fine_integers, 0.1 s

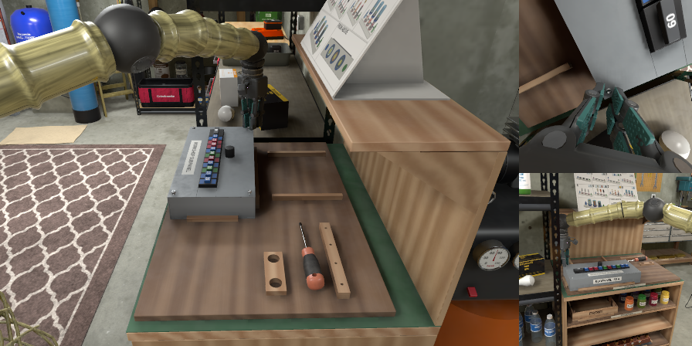R 945 167 97, 0 -1 -100, -41 91 0, 16. Camera 471 -843 558, 38 77 -50, 90 -44 1
94462,16689,9694,6535,-30673,69,1595

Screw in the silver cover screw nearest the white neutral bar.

94004,17317,9766,13642,-28250,84,1595
